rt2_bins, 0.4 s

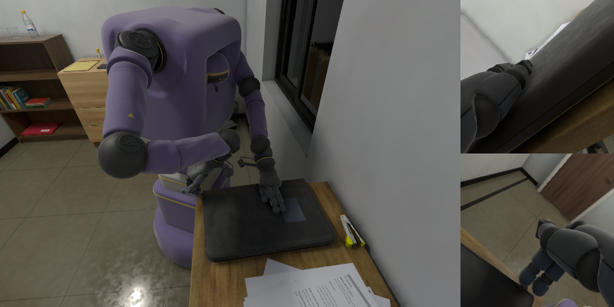R 254 -328 28, -2 -2 -100, -88 -47 3, 0, tips 44 84 67, 26 41 107, 7 41 107. L 471 -252 -25, 24 -36 -90, -52 74 -44, 25, tips 47 -90 63, 26 -130 84, 7 -130 84. Camera 551 -752 569, -31 73 -61, 93 38 -3

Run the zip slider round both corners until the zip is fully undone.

0 128 128 122 128 128 128 255 128 128 128 128 128 128 128 128 128 128 128 128 128 128 128 225 128 128 129 128 128 128 128 128 128
